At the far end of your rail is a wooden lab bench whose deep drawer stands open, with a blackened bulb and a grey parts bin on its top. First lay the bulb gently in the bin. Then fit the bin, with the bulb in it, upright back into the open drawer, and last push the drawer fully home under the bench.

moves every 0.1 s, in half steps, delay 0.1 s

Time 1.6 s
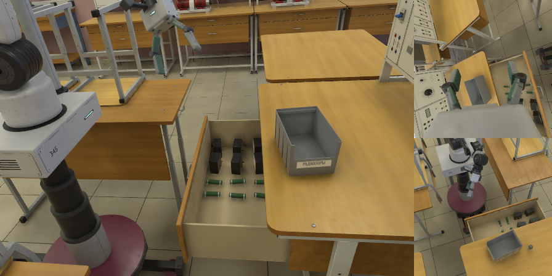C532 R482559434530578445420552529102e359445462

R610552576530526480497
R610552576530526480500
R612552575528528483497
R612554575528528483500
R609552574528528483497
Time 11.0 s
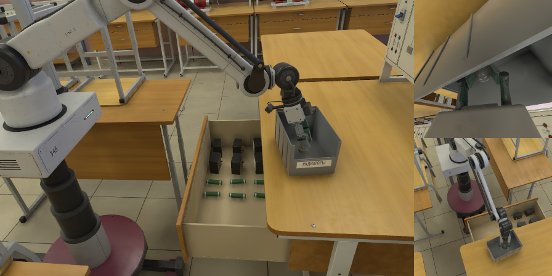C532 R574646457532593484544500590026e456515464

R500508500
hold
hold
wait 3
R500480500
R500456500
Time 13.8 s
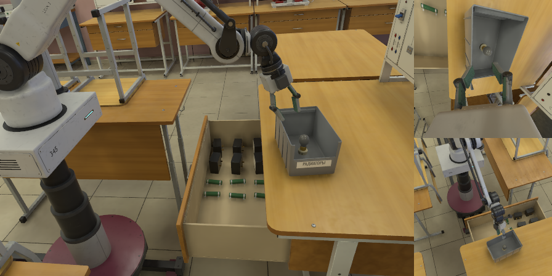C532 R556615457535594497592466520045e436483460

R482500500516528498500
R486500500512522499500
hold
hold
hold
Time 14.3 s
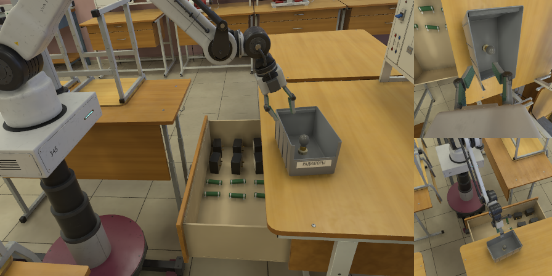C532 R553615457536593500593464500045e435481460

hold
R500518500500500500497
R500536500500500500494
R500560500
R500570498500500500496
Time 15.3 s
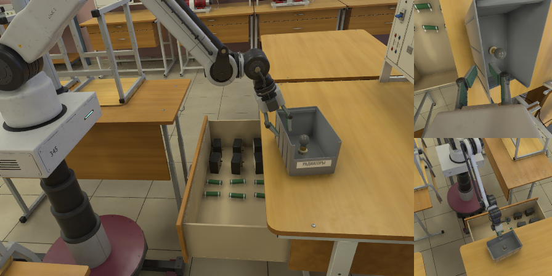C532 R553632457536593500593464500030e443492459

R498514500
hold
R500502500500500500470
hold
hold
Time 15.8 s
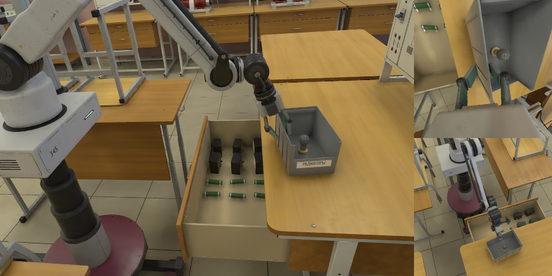C532 R552634457536593500593464500021e444493459

hold
hold
hold
hold
hold
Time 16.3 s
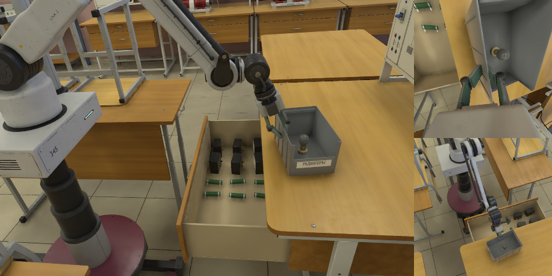C532 R553634457535594500594465500003e444493459

R498486500
R492472499
R472458499500502498500
R445454496
R413458496500504498500
R391468495500506498500
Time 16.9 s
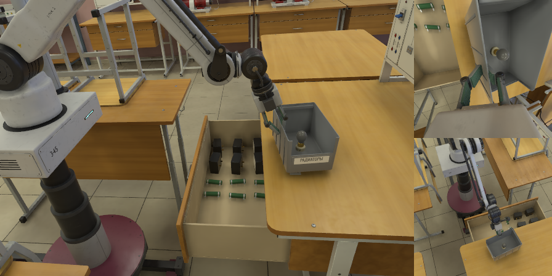C532 R547628457535594499594465499003e438485459

R376478494502508498500
R370486493502508498500
R366490494500508500500
R364492494500508500500
R366494494500508500500
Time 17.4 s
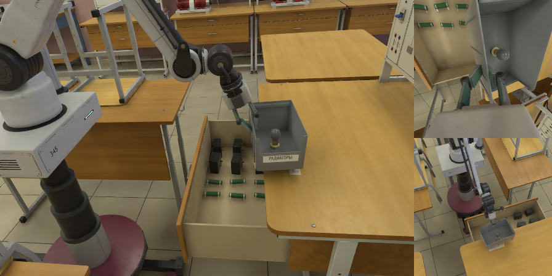C532 R522624455536593498593464494003e426473459

R370494493500508500500
R382494494500508500500
R397494496
R419496497500504498500
R439496497
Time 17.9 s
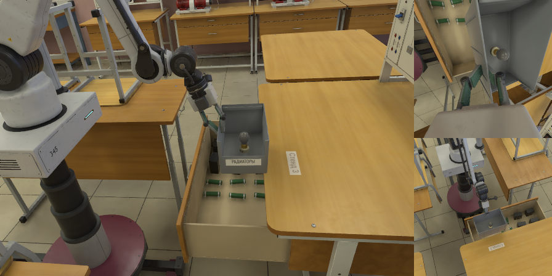C532 R497623454535593496593464489003e418467459

R464498498500502498500
hold
hold
hold
hold
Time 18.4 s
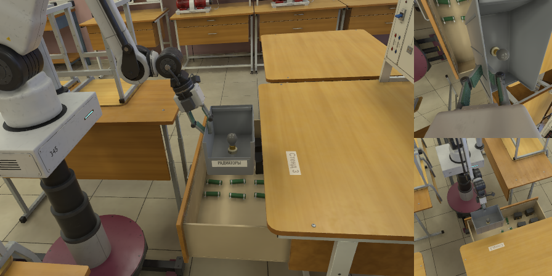C532 R491623454535593495593464489003e417466459

hold
R500504500e498506500
R500512500e498514500
R500524500e498524500
R500532500e498532500
R500542500e502542500
R500550500e500550500
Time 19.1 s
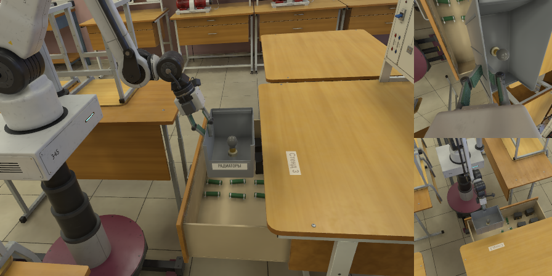C532 R491628454535593495593464489003e417471459

R500558500e506558499
R500560500e506560499
R500560500e502560500
R498558500e500558500
R498554500e500556500
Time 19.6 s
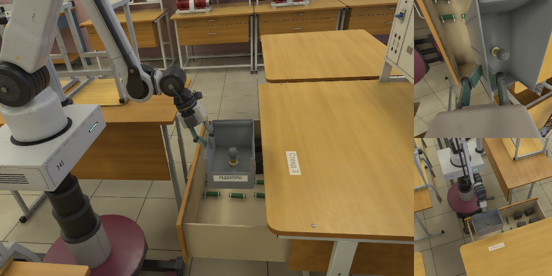C532 R491640454535593495593464489003e418483459

R500554500e498554500
R500550500e498552500
R500552500e498552500
R500546500e494548501
R500548500e498550500
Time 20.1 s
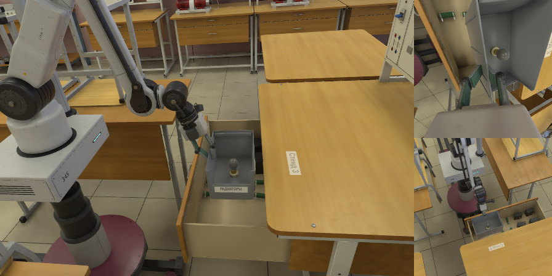C532 R491652454535593495593464489003e419495459

R500552500e498552500
R498550500e498550500
R500546500e496546500
R498540500e494542501
R500542502e494544501
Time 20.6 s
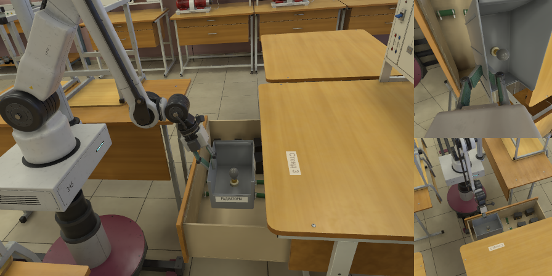C532 R491662454535593495593464489003e419505459

R500546502e494548503
R500550500e498552500
R500552500e496552500
R500546500e496548500
R500548500e498548500
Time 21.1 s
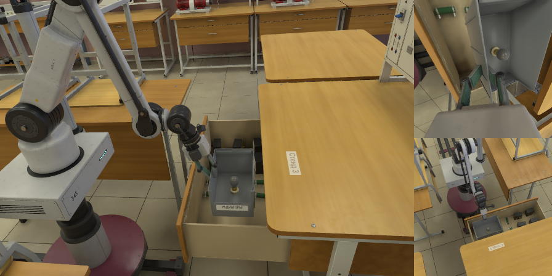C532 R491672454535593495593464489003e419515459

R500544500e496546500
R500548500e498548500
R500544500e494546501
R498546500e496548500
R498550500e494552501
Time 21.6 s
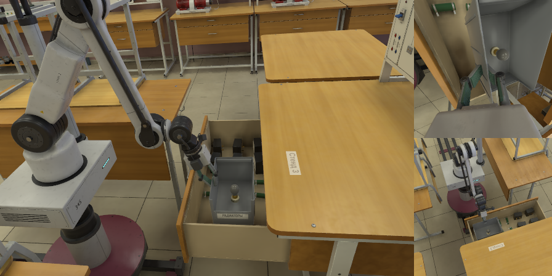C532 R491682454535593495593464489003e419525459

R500554500e496556500
R500554500e498556500
R500556500e500558500
R500558500e500558500
R500554500e500554500
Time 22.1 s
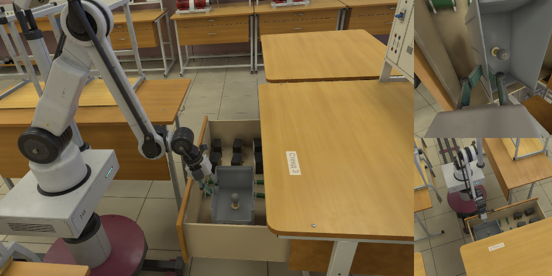C532 R491694454535593495593464489003e418537459

R500548500e498548500
R498542500e496544500
R500538500e488542499
R500532500e482538500
R500522500e488526499
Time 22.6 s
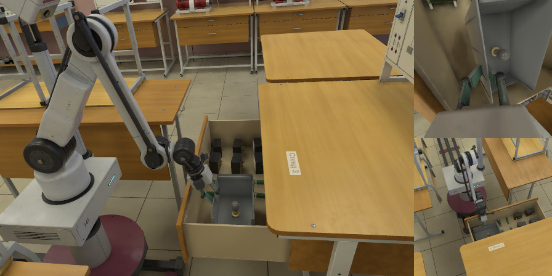C532 R491704454535593495593464489003e417547459

R500512500e494514501
Re502506500
hold
hold
hold
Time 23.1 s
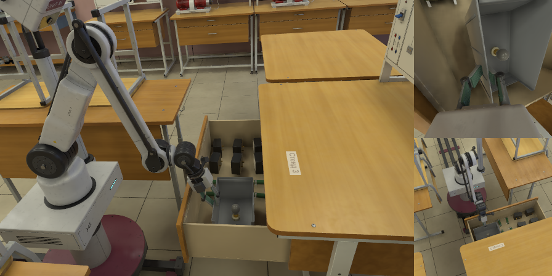C532 R491706454535593495593464489003e416549459

R518506498
R536516496
R547528492
R545536493
R532536494
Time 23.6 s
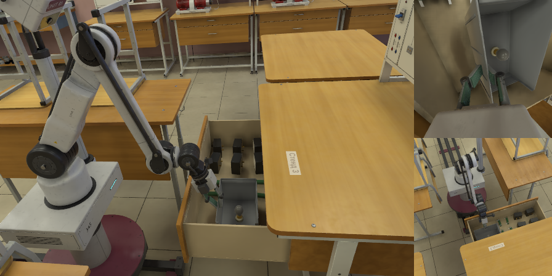C532 R496709453535594495593465489003e422553458

R518532498500500498526
R506520499
hold
hold
hold
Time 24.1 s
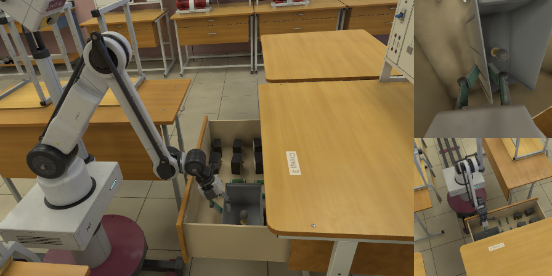C532 R500714453536593495593464489032e426556458

hold
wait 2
R500478500
R498454500500500500497
R493420507
R486398514500500502493
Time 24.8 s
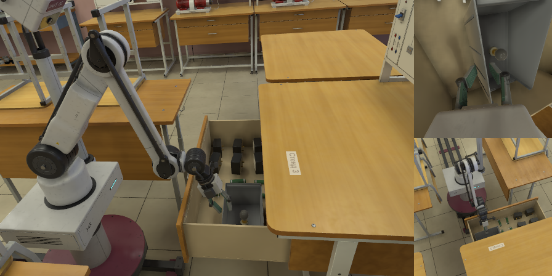C532 R499710453536593495593464489029e421552458

R473382525
R456378535500500504493
R435390548500500504500
R414408556501500508493
R397438565501500510500
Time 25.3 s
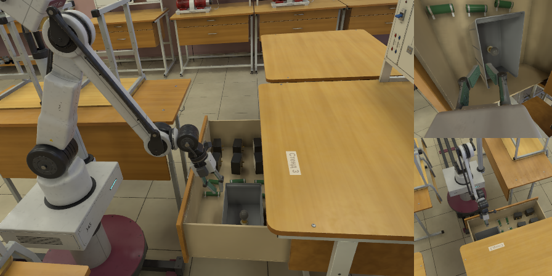C532 R492687459533594496593467488014e394536462

R383464568501500512497
R375484571502500514500
R375496569504500514495
R386518562504500514500
R407542551503500512500
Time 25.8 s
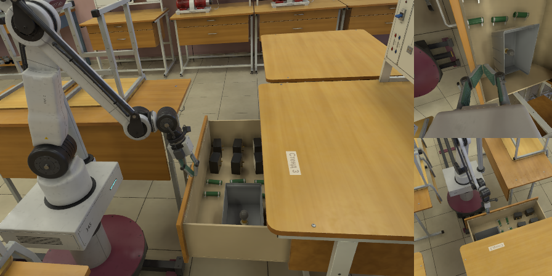C532 R468680473525597496596474488000e375531465

R443566533
R474578517501500506500
R495576505
R502564502
R502542500
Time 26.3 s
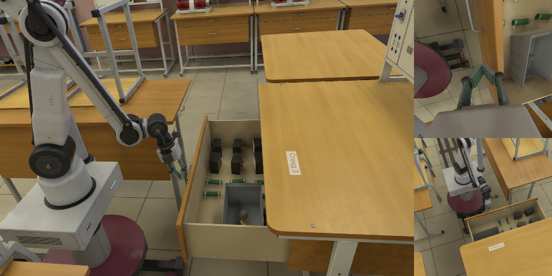C532 R458693479521598497597478488000e391535470

hold
hold
hold
hold
R516502498500500498500
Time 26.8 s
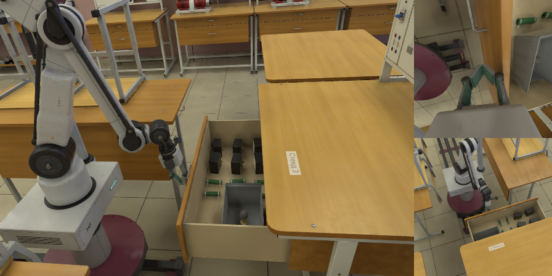C532 R458697479521598497597479488000e395537470

R530502496500500496500
R544504495499500494500
R550502494499500492500
R572504492499500488500
R589504489498500484500
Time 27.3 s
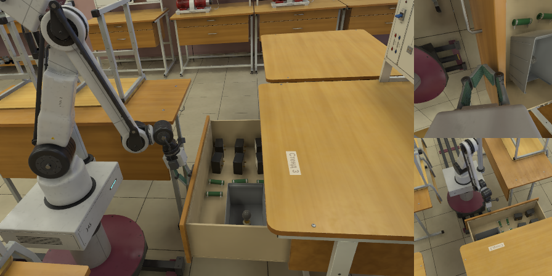C532 R466698478525597497596475488000e398538470

R611506487498500480500
R625506485497500478500
R633506484497500476500
R637506484497500474500
R637506484497500474500
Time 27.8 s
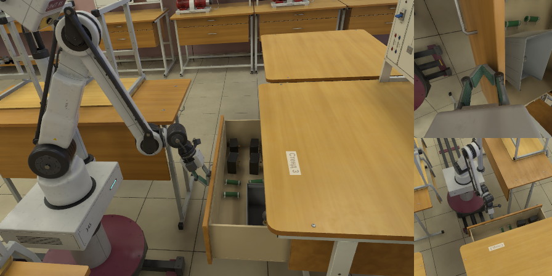C532 R489698474540591495591459488000e408544470

R637506484497500474500
R637506484497500474500
R637506484495500474500
R637506484495500474500
R637506484495500474500
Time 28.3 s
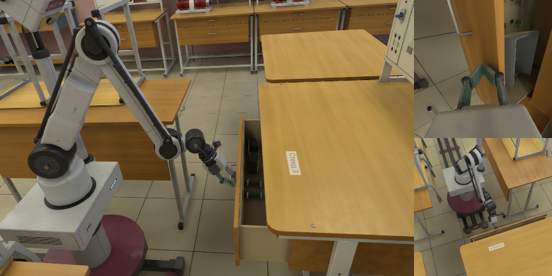C532 R516699471556582492582443489000e420552469

R637506484497498472500
R635506484497498472500
R623504485497500474500
R607504487498500480500
R584504492498500486500
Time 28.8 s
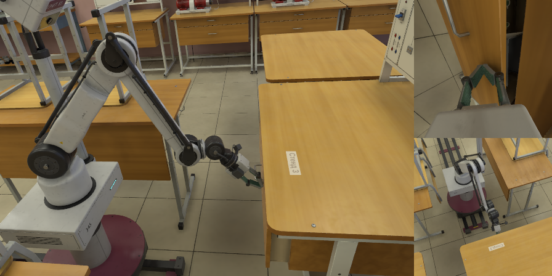C532 R541700468570571491570430491000e431561468

R564504494
R552502496
R544502497
R542502497500498498500
R538502498
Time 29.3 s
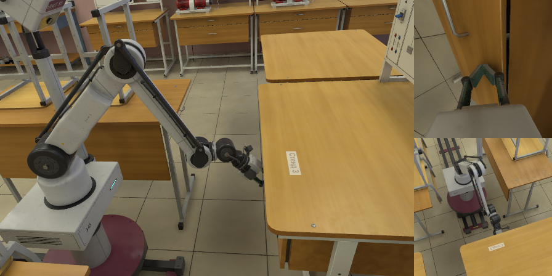C532 R551700466572569490568427491000e435565467

R528502499
R518502500
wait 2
R498500502
R477498507500500500514
R443490511501500506500
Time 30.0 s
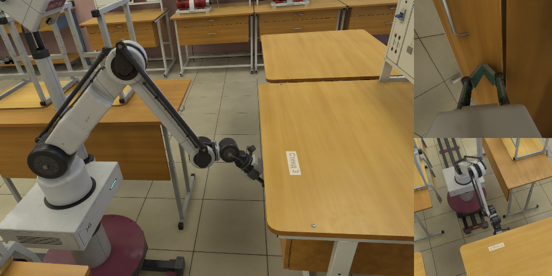C532 R553700466572569491568427491000e435565467

R411480513502500514540
R389470513502500520500
R381464516503498524539
R385462516503500526500
R395464514503500526520
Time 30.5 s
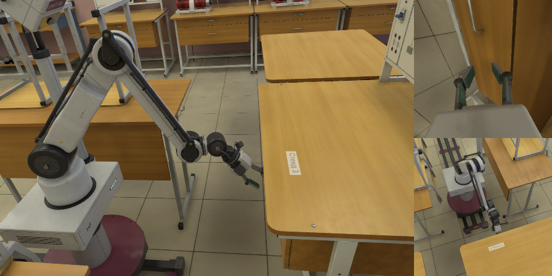C532 R534695469564576492575435490057e422553468

R415470510503500522500
R434478508502500516500
R460488505
hold
hold
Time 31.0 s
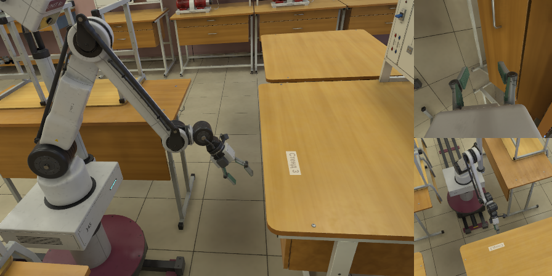C532 R518690471555583493583445490070e412546468

hold
hold
hold
hold
hold
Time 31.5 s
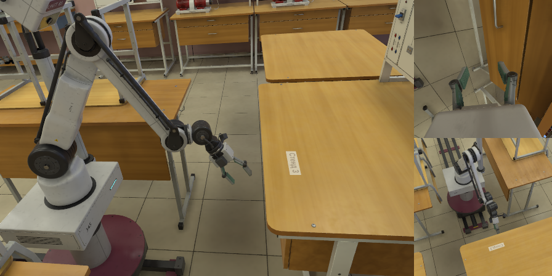C532 R518690471554584493583445489070e412546468

hold
hold
hold
hold
hold
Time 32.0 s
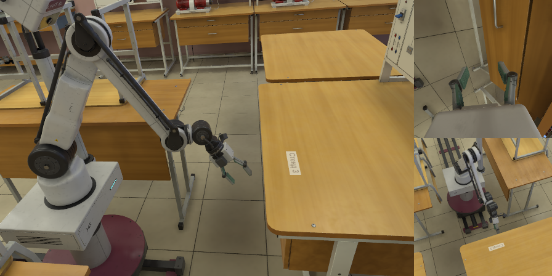C532 R518690471554584493583445489070e412546468

done
